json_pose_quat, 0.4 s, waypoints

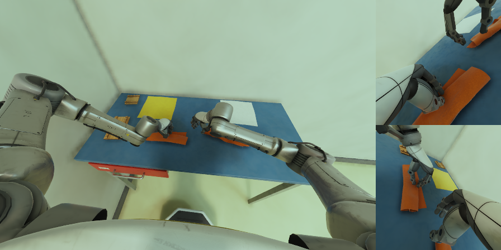R 588 -6 215, 1 0 -100, 67 74 1, 40, tips 14 23 134, 25 79 135, 7 79 136, -11 79 131. L 576 177 162, 4 -2 -100, -95 30 -5, 5, tips 17 -42 133, 25 -62 135, 6 -64 135, -11 -63 131. Base. Head 6 50. Camera 133 9 795, 64 7 -77, 11 -99 0
{"right": {"position": [0.588, -0.006, 0.215], "rotation": [0.004, 0.357, 0.934, 0.002], "gripper": 0.040, "thumb": [0.014, 0.023, 0.134], "index": [0.025, 0.079, 0.135], "middle": [0.007, 0.079, 0.136], "ring": [-0.011, 0.079, 0.131]}, "left": {"position": [0.576, 0.177, 0.162], "rotation": [0.010, -0.593, 0.805, -0.022], "gripper": 0.005, "thumb": [0.017, -0.042, 0.133], "index": [0.025, -0.062, 0.135], "middle": [0.006, -0.064, 0.135], "ring": [-0.011, -0.063, 0.131]}, "base": [0.000, 0.000, 0.000], "head": [0.106, 0.874]}

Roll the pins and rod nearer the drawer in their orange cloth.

{"right": {"position": [0.587, -0.006, 0.215], "index": [0.025, 0.078, 0.135], "middle": [0.007, 0.078, 0.136]}, "left": {"position": [0.590, 0.177, 0.161], "rotation": [0.011, -0.593, 0.805, -0.022], "gripper": 0.016, "thumb": [0.016, -0.035, 0.135], "index": [0.025, -0.066, 0.136], "middle": [0.006, -0.066, 0.136], "ring": [-0.011, -0.066, 0.131]}, "head": [0.107, 0.874]}
